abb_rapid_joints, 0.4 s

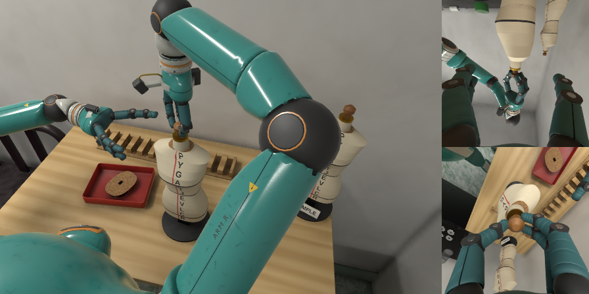R joints 151 55 -105 89 138 -93 16, 404 -91 398, 0 0 -100, 75 66 1, 18, tips 0 -18 145, 12 17 146, -12 16 146. L joints 65 70 -43 115 -16 36 14, 409 29 337, -5 -100 0, 100 -5 1, 126, tips 0 75 146, 12 -74 147, -12 -74 146. Torso joints 469. Base. Camera -56 -313 834, 69 19 -70, 31 -95 5
T_ROB_R: MoveAbsJ [151.2,55.2,-105.1,89.4,138.2,-92.6,16.2], vmax, fine, tool0;
T_ROB_R: g_MoveTo 17.8;
T_ROB_R: Set_thumb [0.0,-18.2,145.0];
T_ROB_R: Set_index [11.5,16.8,146.0];
T_ROB_R: Set_middle [-11.5,16.5,146.5];
T_ROB_L: MoveAbsJ [65.0,70.0,-43.3,115.2,-15.6,36.4,14.3], vmax, fine, tool0;
T_ROB_L: g_MoveTo 126.1;
T_ROB_L: Set_thumb [0.0,74.9,145.7];
T_ROB_L: Set_index [11.5,-73.5,146.8];
T_ROB_L: Set_middle [-11.5,-74.2,146.4];
Set_torso [469.1];
Set_base [0.0,0.0,0.0];

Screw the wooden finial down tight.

T_ROB_R: MoveAbsJ [151.9,55.1,-105.6,89.6,138.7,-92.6,66.6], vmax, fine, tool0;
T_ROB_R: g_MoveTo 2.8;
T_ROB_R: Set_thumb [0.0,6.0,133.0];
T_ROB_R: Set_index [11.5,-2.0,138.1];
T_ROB_R: Set_middle [-11.5,-3.3,138.4];
T_ROB_L: MoveAbsJ [65.2,70.2,-43.2,115.5,-15.6,36.3,14.5], vmax, fine, tool0;
T_ROB_L: g_MoveTo 125.8;
T_ROB_L: Set_thumb [0.0,74.4,145.7];
T_ROB_L: Set_index [11.5,-73.3,146.9];
T_ROB_L: Set_middle [-11.5,-74.1,146.4];
Set_torso [468.1];
